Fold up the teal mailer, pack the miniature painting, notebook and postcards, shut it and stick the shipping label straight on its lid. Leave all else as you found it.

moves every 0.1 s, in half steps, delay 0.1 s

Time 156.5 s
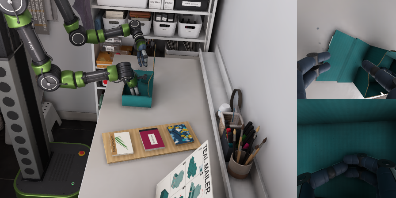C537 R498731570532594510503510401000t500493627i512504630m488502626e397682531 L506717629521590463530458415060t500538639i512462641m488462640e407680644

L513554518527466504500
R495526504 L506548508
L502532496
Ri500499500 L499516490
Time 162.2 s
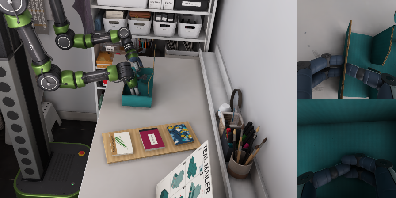C537 R498731570531594510503509400000t500498625i512501629m488501625e397682531 L501723618545589491499490400000t500503624i512489631m488487629e391684638

Rt500496502i500503501m500504505 L494466481506496500500
L495452470510494499500
Rt500497502 L495448460512494498500i500517489m500510495
L494454453513494500500
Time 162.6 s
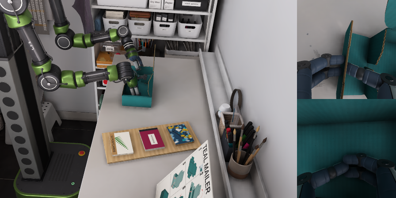C537 R498731570531594510503509400000t500495626i512503630m488502625e397682531 L501718616545589495501494400000t500503625i512488632m488485630e391684638

L493458446513494500500
Ri500499500 L493466440511494501500
Rt500504498i500495498m500498503 L493472440508494501500
Rt500510493i500491494m500494500 L494484456
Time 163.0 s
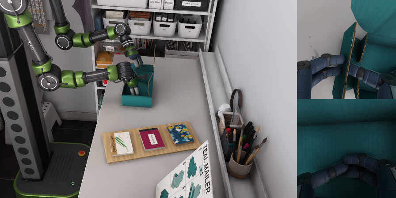C537 R498731571531594510503510400000t500494627i512504630m488502625e397682531 L501710609546588505505503400002t500504626i512488632m488483630e392683636

Rt500513491i500489493m500492499 L495496478t500493495i500513492m500511496
Rt500511492 L498512513488504502500t500497499i500504498m500504499
Rm500492499 L498520541479508503500t500501500i500499500m500499500
Rt500509494 L499524551476510502500t500502500i500498500m500498500
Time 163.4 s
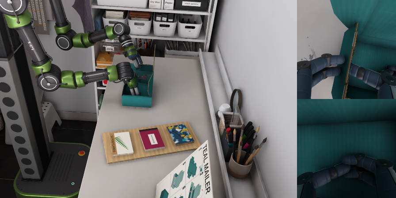C537 R498731570531594510503509400000t500498625i512500628m488501625e397682531 L500707604546588507505505400003t500505627i512489632m488483630e393683635

L501522547477510501500t500503500i500497500m500497500
Rt500510494 L502520540483508501500t500504500i500496500m500496500
Rt500508495i500493496m500494500 L503518534483508501500t500508501i500496499m500496500
Rt500504497i500496497m500497501 L504510526481508506500t500516501i500488498m500489500
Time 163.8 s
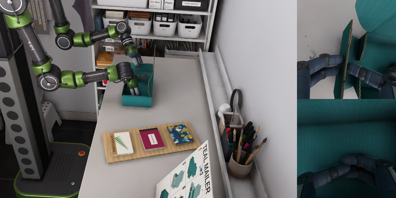C537 R498731570532594510503509400000t500498625i512500629m488500625e397682531 L500711612545589493500492400009t500508627i512485632m488480630e392684637

Rt500500499i500499499m500500503 L503504519478508508500t500521503i500482500m500482511
Rt500496502i500502501m500503505 L502498512475508511500t500523510i500482507m500483515
Rt500496502i500503501m500504505 L501496507474506512500i500487508m500491510
Rm500504505 L501496507474506512500t500509506m500498501
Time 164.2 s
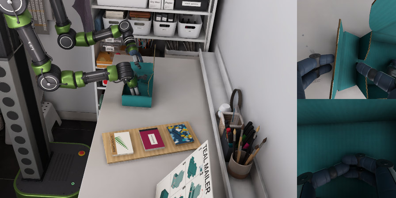C537 R498731570532594510503509400000t500496626i512502630m488501625e397682531 L500713615541589480495480402047t500530632i512468633m488462640e394683639

Rt500497502m500504505 L501494507475506514500t500507506i500495506m500498501
L501494507473508515500t500507508i500497507m500496504
L501496507473508515500i500497506m500496504
Ri500499500m500504505 L502496509472508516500i500497504
